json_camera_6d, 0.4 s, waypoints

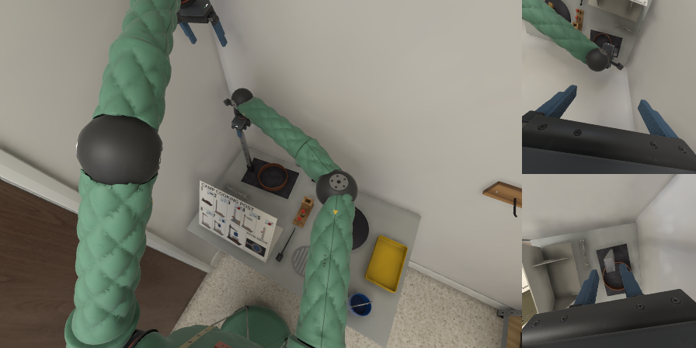R -89 -202 1108, -8 42 90, 42 -81 41, 38. L -168 -422 741, 26 39 89, -88 -28 38, 110. Base. Camera 1222, -11 -50 -86
{"right": {"position": [-0.089, -0.202, 1.108], "rotation": [-0.902, -0.417, 0.113, 0.425, -0.806, 0.412], "gripper": 0.038}, "left": {"position": [-0.168, -0.422, 0.741], "rotation": [-0.395, 0.879, -0.267, -0.881, -0.280, 0.380], "gripper": 0.110}, "base": [0.000, 0.000, 0.000]}

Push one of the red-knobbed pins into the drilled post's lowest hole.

{"right": {"position": [-0.031, -0.146, 1.079], "rotation": [-0.900, -0.435, -0.023, 0.379, -0.807, 0.454], "gripper": 0.030}, "left": {"position": [-0.166, -0.421, 0.741], "rotation": [-0.395, 0.879, -0.267, -0.881, -0.280, 0.380], "gripper": 0.110}, "base": [0.000, 0.000, 0.001]}
